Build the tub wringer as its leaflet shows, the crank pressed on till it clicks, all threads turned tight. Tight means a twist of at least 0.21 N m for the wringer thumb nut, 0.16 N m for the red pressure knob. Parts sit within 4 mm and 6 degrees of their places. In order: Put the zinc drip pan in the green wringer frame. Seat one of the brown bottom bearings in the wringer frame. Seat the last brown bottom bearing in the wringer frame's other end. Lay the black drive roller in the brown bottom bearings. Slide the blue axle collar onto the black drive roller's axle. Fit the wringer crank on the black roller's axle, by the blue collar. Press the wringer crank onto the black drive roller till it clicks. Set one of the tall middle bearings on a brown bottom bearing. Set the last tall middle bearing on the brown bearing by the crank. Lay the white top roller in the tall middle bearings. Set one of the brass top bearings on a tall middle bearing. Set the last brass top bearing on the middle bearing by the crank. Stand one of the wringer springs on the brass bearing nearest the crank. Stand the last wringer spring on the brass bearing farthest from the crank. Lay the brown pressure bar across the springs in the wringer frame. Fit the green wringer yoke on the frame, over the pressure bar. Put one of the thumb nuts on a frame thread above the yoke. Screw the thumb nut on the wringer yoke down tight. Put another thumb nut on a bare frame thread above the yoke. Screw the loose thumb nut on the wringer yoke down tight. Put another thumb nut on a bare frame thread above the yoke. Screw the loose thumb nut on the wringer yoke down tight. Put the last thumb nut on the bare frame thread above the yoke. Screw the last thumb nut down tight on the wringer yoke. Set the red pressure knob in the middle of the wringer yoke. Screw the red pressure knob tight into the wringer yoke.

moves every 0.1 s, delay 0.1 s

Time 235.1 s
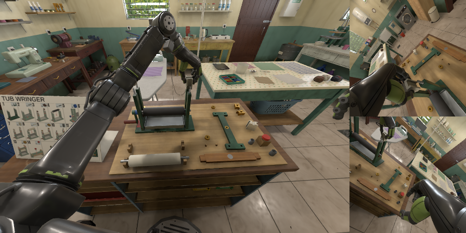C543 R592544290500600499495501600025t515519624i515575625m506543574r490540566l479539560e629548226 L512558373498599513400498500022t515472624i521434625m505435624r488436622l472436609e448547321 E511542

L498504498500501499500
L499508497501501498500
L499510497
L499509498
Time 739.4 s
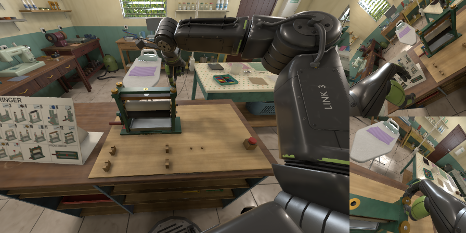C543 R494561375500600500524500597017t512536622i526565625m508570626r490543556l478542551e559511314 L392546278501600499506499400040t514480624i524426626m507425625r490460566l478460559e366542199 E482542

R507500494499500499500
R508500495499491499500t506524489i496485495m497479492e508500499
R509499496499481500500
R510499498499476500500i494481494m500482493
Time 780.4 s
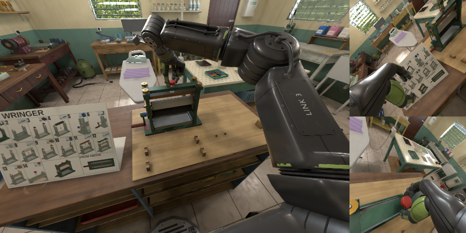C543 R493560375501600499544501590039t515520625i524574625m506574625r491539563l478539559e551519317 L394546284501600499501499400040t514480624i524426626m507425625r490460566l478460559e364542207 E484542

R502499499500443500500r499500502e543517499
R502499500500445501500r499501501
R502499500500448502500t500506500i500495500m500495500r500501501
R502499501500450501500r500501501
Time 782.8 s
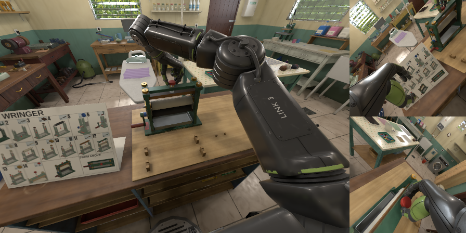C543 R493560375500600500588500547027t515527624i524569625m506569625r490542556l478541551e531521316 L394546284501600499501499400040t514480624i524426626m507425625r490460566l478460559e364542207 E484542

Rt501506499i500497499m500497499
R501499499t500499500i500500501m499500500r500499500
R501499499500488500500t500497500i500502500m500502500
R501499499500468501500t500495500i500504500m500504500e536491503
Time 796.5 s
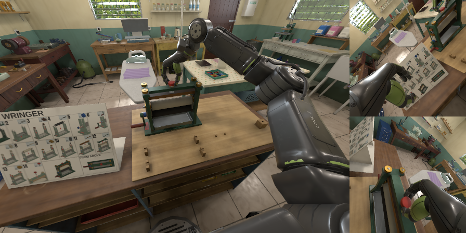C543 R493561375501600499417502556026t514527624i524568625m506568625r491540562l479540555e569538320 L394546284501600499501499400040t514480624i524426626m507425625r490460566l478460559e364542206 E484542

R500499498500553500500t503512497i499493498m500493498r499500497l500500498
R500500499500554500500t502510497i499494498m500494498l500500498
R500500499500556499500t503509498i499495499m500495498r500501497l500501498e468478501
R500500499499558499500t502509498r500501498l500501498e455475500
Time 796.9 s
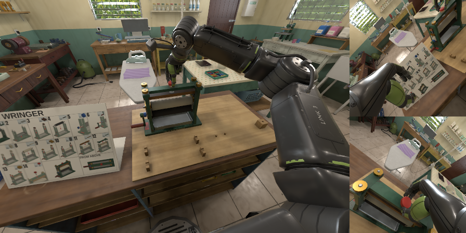C543 R493561375500600499481501598026t514527624i524568625m506568625r490540559l479540553e568531319 L394546284501600499501499400040t514480624i524426626m507425625r490460566l478460559e364542207 E484542

R500500499500560499500t502511498
R500500499500559499500t502513497i499494498m500494498r500501499l500501499e441487498
R500500499499556499500e439489494
R500500499499552499500t503512497r500502499e438496492
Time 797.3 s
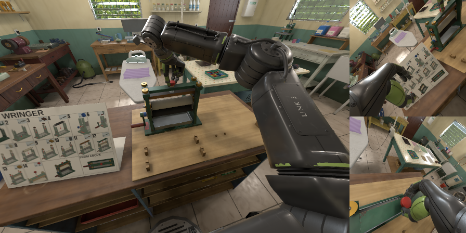C543 R493560375500600499563501578026t514527624i524568625m506569625r490541557l478542551e548523319 L394546284501600499501499400040t514480624i524426626m507425625r490460566l478460559e364542207 E484542

R501500498500535499500i499494499
Rt503513497m500493498
R501500498t503514497i499493499r499501500
Rt503513497
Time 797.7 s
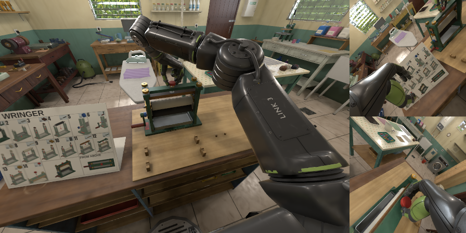C543 R493560375501600500588500547026t515527624i524568625m506569625r490543556l478542551e532522317 L394546284501600499501499400040t514480624i524426626m507425625r490460566l478460559e364542207 E484542

Rt502511497i499493498m500494498
Rt501505499i500497499m500497499
Rt500499500i500501500m500501500r501500500
Rt500497500i500503500m500503500
Rt500495500i500504500m500504500
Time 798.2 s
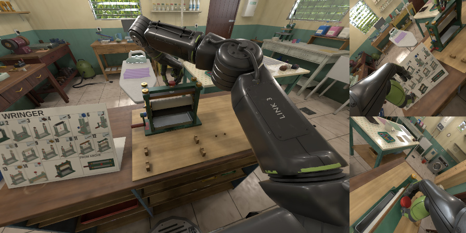C543 R493560375501600499588500547028t515527624i524569625m506570625r490543556l478542551e531522317 L394546284501600499501499400040t514480624i524426626m507425625r490460566l478460559e364542207 E484542

hold
Rm500502500
Rt500498500m501500500r499499502l500499501
Rt500498500m501500500r500497504l501498505
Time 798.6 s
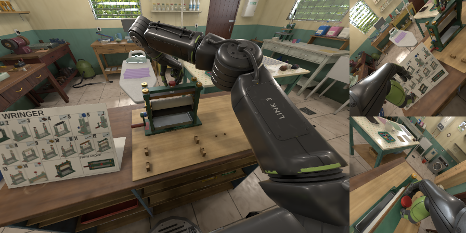C543 R493561375501600499588500547036t515522624i524573625m506574625r491543556l478542551e531522317 L394546284501600499501499400040t514480624i524426626m507425625r490460566l478460559e364542207 E484542

R502498499500484500500r500498506l500499503
R502498499500464500500r500500504l500499506e540491502
R504498498500452501500m499500500r500500502l500499504
R504498498500446501500r500499503
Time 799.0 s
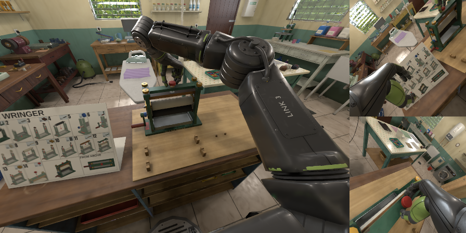C543 R493561375501600499574500567038t515520624i524573625m507574625r490541562l478540555e540520317 L394546284501600499501499400040t514480624i524426626m507425625r490460566l478460559e365542207 E484542

R502498499500442501500e555506500
R501499499500441501500l501500501
R501499499500443501500r500500502
R502499500500446501500l500500501
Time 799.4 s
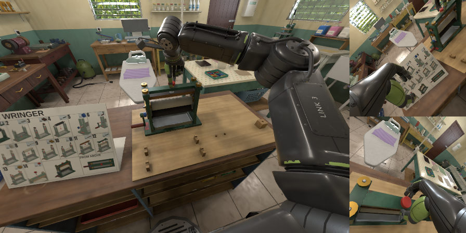C543 R493561374501600499499501600038t515520624i524573625m506574625r491540564l479539559e562523318 L394546284501600499501499400040t514480624i524426626m507425625r490460566l478460559e364542207 E484542

R502498500500448501500e520520501
R503499500500450501500
R502499501500451501500t500502500i499498500m500498500
R502499501500450501500t500504500i499495500m500496500
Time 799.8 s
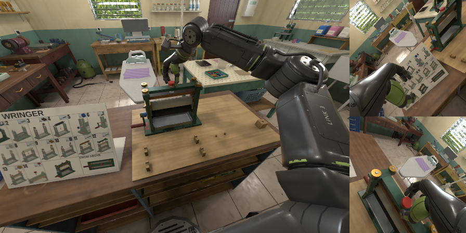C543 R493560374502600499429502571038t515520624i524573625m506574625r491540566l479539560e572531318 L394546284501600499501499400040t514480624i524426626m507425625r490460566l478460559e364542207 E484542

R501499501500449501500t500504500e467522513
R501500500500458501500t500504500i500496500m501496500
R501501499500478500500t500499500i501500500m501500500
R501498498501503500500t501510498i500495499m500496499r499500499l500500499
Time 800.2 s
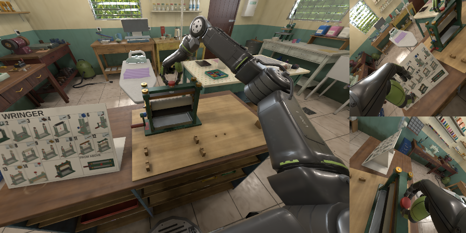C543 R493561375501600499400501508030t515524624i523569625m506569625r491540566l478539560e561539322 L394546284501600499501499400040t514480624i524426626m507425625r490460566l478460559e364542206 E484542

R502498498501529500500t502522494i499490497m499491497r500500497l501500497
R503499498500546500500t503529490i498487496m499488495r500500497
R501499498500551500500t504525492m500490496r500500497
R500499498500551500500t503521494i498487497m500489497r500500497l501500498
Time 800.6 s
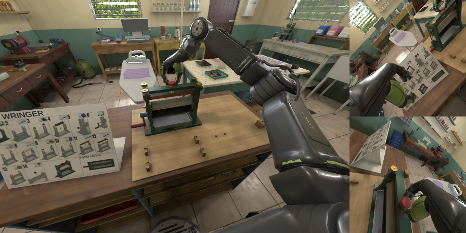C543 R494561375501600499408501540025t514527624i524568625m506568624r490540563l479539557e568539321 L394546284501600499501499400040t514480624i524426626m507425625r490460566l478460559e364542206 E484542

R500499498500552500500t503518495i498488497m500490497r500500497l500500498
R500499498500553500500t504516496i499490498m500491498r500500497l500500498
R499500498500555499500t504513497i499492498m500493498r500500497l500500498e475479500
R499500498500557499500t504511497i499493498m500494498l500501498e461476501
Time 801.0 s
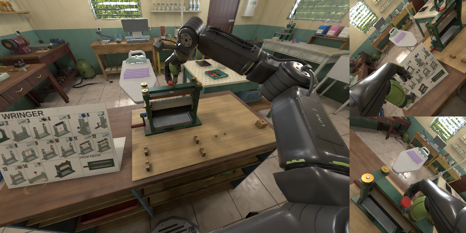C543 R493561374500600499462501593025t513527624i524568625m506568625r490540560l479539555e569533319 L394546284501600499501499400040t514480624i524426626m507425625r490460566l478460559e364542206 E484542

R499500498500559499500t503509498i499494499m500495499r500501498l500501498e451477500
R499500499499559499500t503508499i499495499m500496499l500501498
R499501499499557499500i499494499m500495499e440489497
R499501499499554499500t503508498r499501499l500501499e438489491
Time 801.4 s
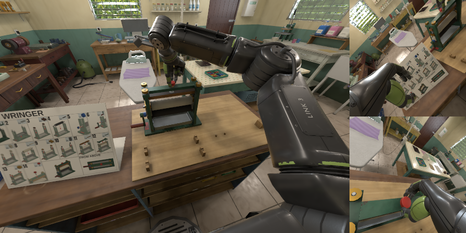C543 R493560375500600499545501589026t514526624i524568625m506568625r491540558l479540552e551524320 L394546284501600499501499400040t514480624i524426626m507425625r490460566l478460559e364542207 E484542

R500501498500545499500t503507498i499495499m500496499l500501499e445492489
R500500498500524499500t503506499i499496499m500497499r499501499
R500500498t503507499i499495499m500496499r500502499
R500500498500501500500t503508498i499493498m500494498
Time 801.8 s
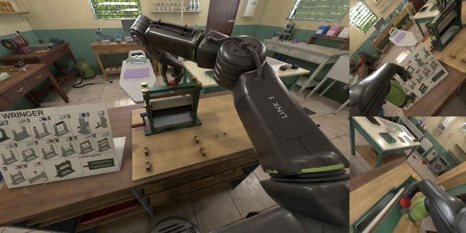C543 R493560375501600500588500547027t514526624i524568625m506569625r490541557l478542551e531521317 L394546284501600499501499400040t514480624i524426626m507425625r490460566l478460559e364542207 E484542

R500500498t503509498
hold
Rt502505499i499496499m500497499
R500500499t500501500i500499500m500499500
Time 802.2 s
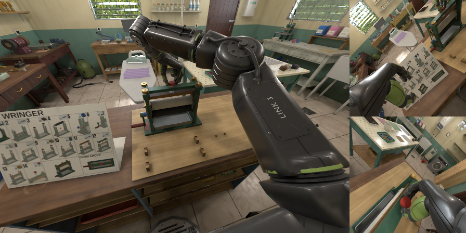C543 R493560375501600500589499546026t515526624i524568625m506568625r490543556l478542551e531521316 L394546284501600499501499400040t514480624i524426626m507425625r490460566l478460559e364542207 E484542

Rt500498500i500502500m500502500
Rt500496500i500504500m500504500
Rt500494500i500506500m500506500r500499501l500499501
Rt501494500i499505500m500506500r500499502
Rm500503500r500498506l501498505
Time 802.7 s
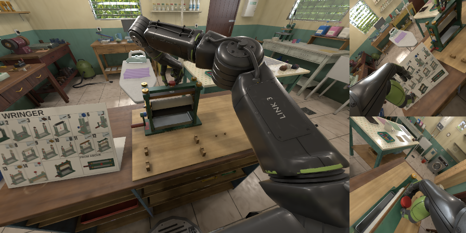C543 R493560375501600500589500546035t514522624i524572625m506573625r490543556l478541551e531521316 L394546284501600499501499400040t514480624i524426626m507425625r490460566l478460559e364542207 E484542

Ri500501500r500499504l501499504
R502498498500492500500m500499500l501498504
R502499499500472500500r500498503l500500504
R502499500500454501500r500498503l500500504e549491503
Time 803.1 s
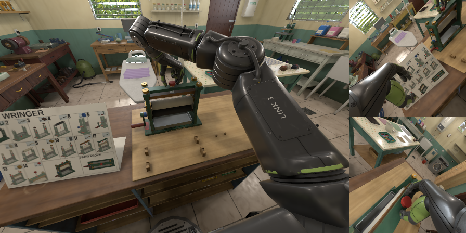C543 R493560375501600499587500550042t515519624i524575625m506576625r490541561l479539556e532521316 L394546284501600499501499400040t514480624i524426626m507425625r490460566l478460559e364542207 E484542

R503499499499446501500r500499503
R502498498500443500500
R501498498500442500500r500501501e552510499
R501499498500442501500r500501501
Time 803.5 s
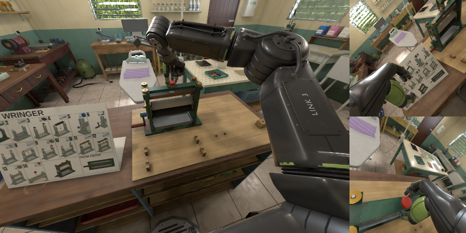C543 R493560375501600499529501596041t515519624i524575625m506575625r490539565l478539559e555519317 L394546284501600499501499400040t514480624i524426626m507425625r490460566l478460559e364542207 E484542

R502499498500445501500r500501501
R503499499500447501500e527521501
R503499500500449501500
R503499501500451501500
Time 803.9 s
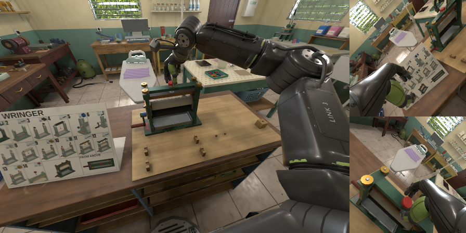C543 R493561374502600499449502586041t515519624i524575625m506575625r490540566l478539560e571527317 L394546284501600499501499400040t514480624i524426626m507425625r490460566l478460559e364542207 E484542

R502499501500451501500
R501499500500449501500e473527514
R501500499500455501500t500509500i500491500m500491500e466525513
R501502499500475500500t500506500i499497500m500497500
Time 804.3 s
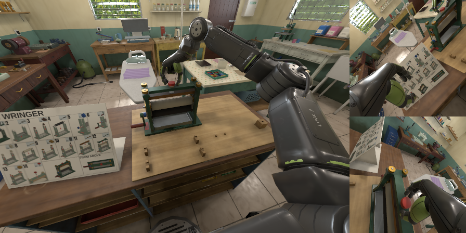C543 R493560374501600500404501529041t515519624i524575625m506575625r490540566l478539560e567537321 L394546284501600499501499400040t514480624i524426626m507425625r490460566l478460559e364542207 E484542

Rt500501500i499498500
Rt500498500i500495500m500495500
R503499498500500500500i500495500m500495500
R502499499i500495500
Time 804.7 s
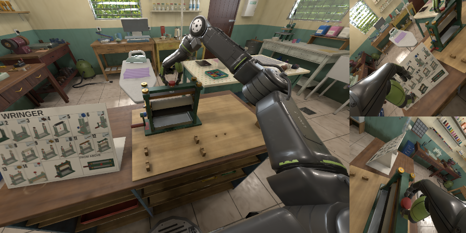C543 R493560374501600500400501507033t515522624i524570625m506570625r490540566l479539560e561540323 L394546284501600499501499400040t514480624i524426626m507425625r490460566l478460559e364542206 E484542

Rt501511498i499496499m500495498r500500499l500500499
Rt502525493i498489496m499489495r500500497l500500497
Rt503536486i498483494m499483492l501500497
Rt503533487i498484494r500500497
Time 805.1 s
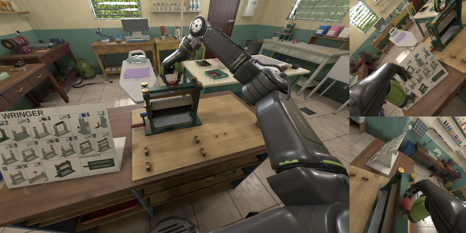C543 R493560374501600499400501507026t516525624i523566625m506568625r490540565l478539558e561540323 L394546284501600499501499400040t514480624i524426626m507425625r490460566l478460559e364542207 E484542

R503499500500501500500t503532488i498483494m500482493r500500497l501501498
R505499500500503500500t501523493i498488496m500486495l501501498
R507499499500512500500r500500497l500500498
R507499499500530500500t501522493m500487495r500500497l500500498
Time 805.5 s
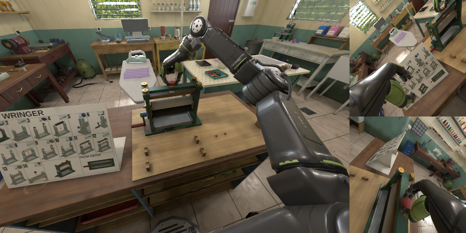C543 R494560374501600499400501509024t516527624i524565625m506568625r490540561l479540555e562540323 L394546284501600499501499400040t514480624i524426626m507425625r490460566l478460559e364542207 E484542

R507499498500545500500l500500498
R505499497500551500500t502519495i498488497r500501498l500501498
R504499496500552500500t502516495m499484494l500501498
R502500496500552500500r499501499e496480497
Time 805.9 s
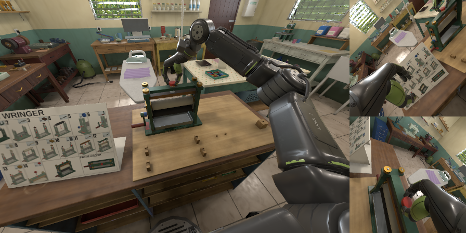C543 R494560374501600499420501561025t515529623i524567625m507571626r491540558l479540553e572538320 L394546284501600499501499400040t514480624i524426626m507425625r490460566l478460559e365542207 E484542

R501500495499553499500t502514496m499484495r499501499l500501499
R502499495500543499500t502515495m499483494
R503499495500522500500t502516495i497484495m499482494r500501499
hold
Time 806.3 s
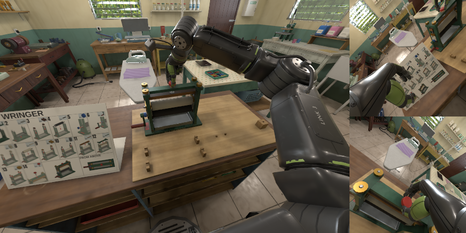C543 R494561373500600500480500598025t516529623i524568626m507571626r490542557l478542551e568531319 L394546283501600499501499400040t514480624i524426626m507425625r490460566l478460559e365542206 E484542

hold
hold
R502500495499520499500
R500501495498539499500
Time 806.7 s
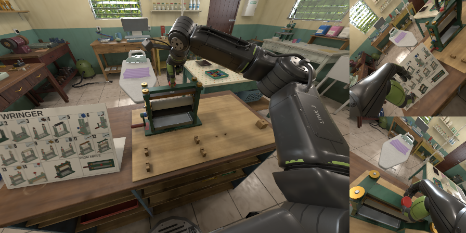C543 R494561373500600500485500599025t517529624i524568626m506570626r490542556l478542551e567531318 L394546283501600499501499400040t514480624i524426626m507425625r490460566l478460559e365542205 E484542

R499501495499547499500e455487502
R499501495499544499500
R500501494499528499500
hold
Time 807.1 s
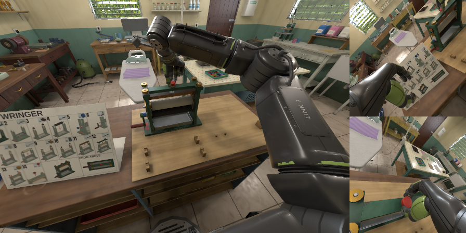C543 R493560374500600500543500590025t514529623i524567625m507571626r490542556l478542551e552526319 L394546283501600499501499400040t514480624i524426626m507425625r490460566l478460559e364542205 E484542

hold
R502501493499501500500t506517495m498481493r500501499
hold
hold
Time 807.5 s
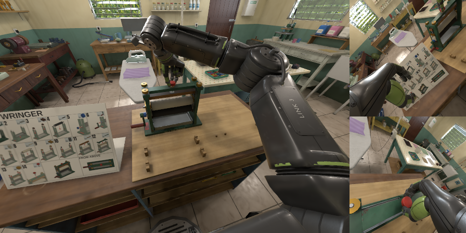C543 R492560373500600500551499586025t513529623i524567625m507571626r490542556l478542551e549526319 L394546283501600499501499400040t514480624i524426626m507425625r490460566l478460559e364542205 E484542

R500501494498517500500e478489495
R499501495498531500500e462484492
R499500495499524500500e470491494
R499500494499510500500t508517495
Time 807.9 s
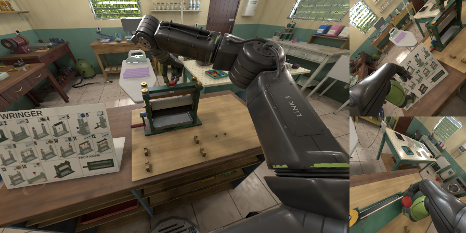C543 R492560374500600500569500573024t512530623i525567625m506571626r490543556l478542551e541522317 L394546283501600499501499400040t514480624i524426626m507425625r490460566l478460559e364542205 E484542

hold
hold
R502500496
R503500498t507513496i497489497m500486495
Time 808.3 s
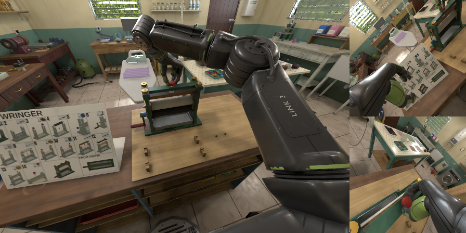C543 R492560374501600500574500567024t512530623i525566625m506571626r490543556l478542551e539521317 L394546283501600499501499400040t514480624i524426626m507425625r490460566l478460559e364542205 E484542

R503500498t502505499i499497499m500495499
R503500498t500499500i500502500m500502500
Rt500498500i500504500m500504500
Rt500496500i500505500m500505500
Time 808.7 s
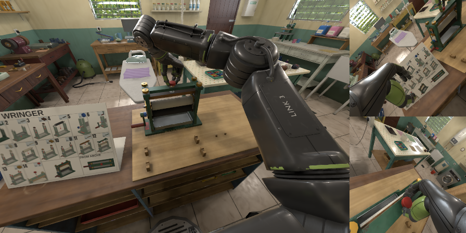C543 R493560375501600499574500567026t512528624i525567625m506571626r490543556l478542551e539521318 L394546283501600499501499400040t514480624i524426626m507425625r490460566l478460559e364542206 E484542

Rt501492500i499507500m500506500r500498504l501498502
Rt502493501i499506500m500501500r500499503l501497503
Ri499503500r500498507l500498505
R501499499500496500500t502498500r500499504
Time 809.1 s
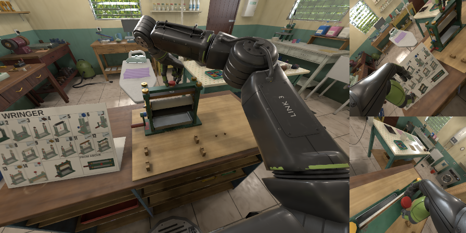C543 R493560375501600499575500566040t513521624i524575625m506577626r490541558l479540553e539521318 L394546284501600499501499400040t514480624i524426626m507425625r490460566l478460559e364542207 E484542

R501499499500479500500l500500503
R502498498500461501500t501500500r500500502
R503498498501452501500r500500502l501500502e549502501
R503498498501449501500r500500502
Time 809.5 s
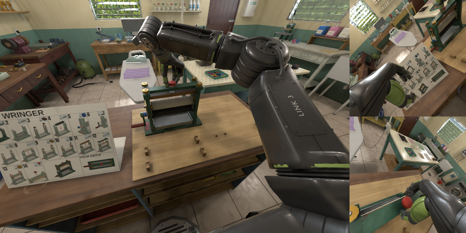C543 R493561375501600498552501585041t515519624i524575625m506575626r490540563l478539557e548522319 L394546284501600499501499400040t514480624i524426626m507425625r490460566l478460559e365542207 E484542

R502498498500449501500m500499499r500500502l500500502
R502499498500450500500r500500502e536514498
R501499499500450500500l500500501
R502498499500453501500t500506500i500494500m500494500
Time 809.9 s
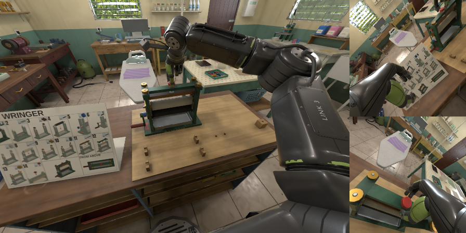C543 R493561374501600499480501598041t515519624i524575625m506575625r490540565l478539559e566526318 L394546284501600499501499400040t514480624i524426626m507425625r490460566l478460559e364542207 E484542

R503499500500470502500t500503500i500499500m500499500
R502499500t501515497i499493499m500494498r500500498l500500498
Rt500504500i500495500m500495500r499500500l501500500
Rt500499500i500496500m500496500
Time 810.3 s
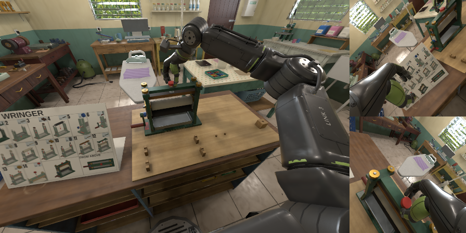C543 R493560374501600499439501579032t515525624i524572625m506571625r490540566l478539559e571531318 L394546284501600499501499400040t514480624i524426626m507425625r490460566l478460559e364542207 E484542

Rt500500501i500501500m500501500r500500501l500500501
R501500499500500500500t502516496i499495499m500495498r500500499l500500499
Rt503530489i498487496m500488495r500500497l500500497
Rt504535485i498483495m499483494
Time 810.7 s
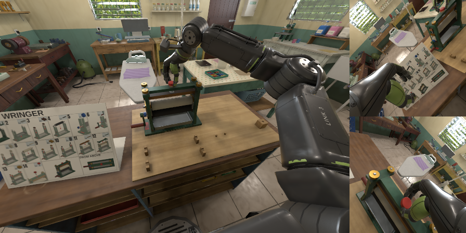C543 R493560374501600499439501579028t515526624i523568625m506570624r490540566l479539559e572531318 L394546284501600499501499400040t514480624i524426626m507425625r490460566l478460559e364542207 E484542

R503499497500502500500t503530488i498486495m499485494r500500497l501501497
R504499496500506500500t502523492i499488497m500487496r500500497
R504499495500519500500t502523492i499487496m500486495l501501498
R503499495499533499500t503525491i499485496m500484495r500500497l500500498e489484498
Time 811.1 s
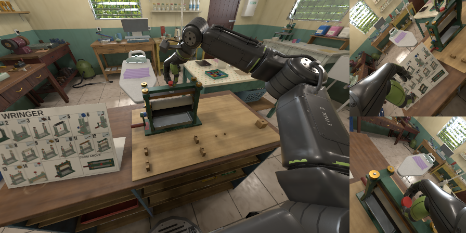C543 R493561374500600499442501581025t515529623i523568625m506570625r490540562l479540556e572531318 L394546284501600499501499400040t514480624i524426626m507425625r490460566l478460559e364542206 E484542

R502500496499539499500t505526491m499482494l500500498e479481500
R502499496500538499500t509525491i497486496m499481493r500501497l500500498
R503499497500525500500t512522493i497488497m499482494l500501498
Rt513519494i497490497m499483495r500501498
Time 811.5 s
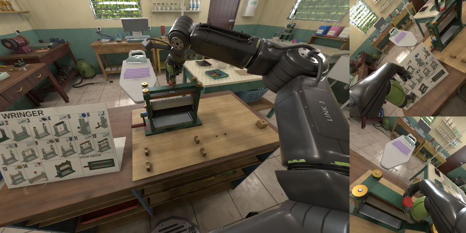C543 R493560373500600500487500599022t508532623i525565625m507574626r490540559l478540553e566525317 L394546284501600499501499400040t514480624i524426626m507425625r490460566l478460559e365542206 E484542

Rt513517494i497491497r500501498l500501499
Rt508514495i497492497m498483495l500501499
Rt501510497m498482494r500501499
R508500500499502499500t498509497m498479493r500502499
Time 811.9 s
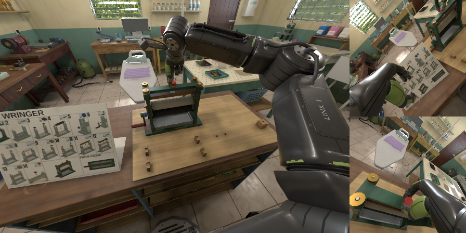C543 R493560373500600500495500600018t520536622i524565625m508574626r490542556l478541551e565524317 L394546284501600499501499400040t514480624i524426626m507425625r490460566l478460559e365542206 E484542

R508501503t499508497i499494498m499484494r500501500
R509501503t500503499i500498500m500495499
Rt501501500i500503501m500503501r500499500
Rt500499500i500505501m500505501r500499500
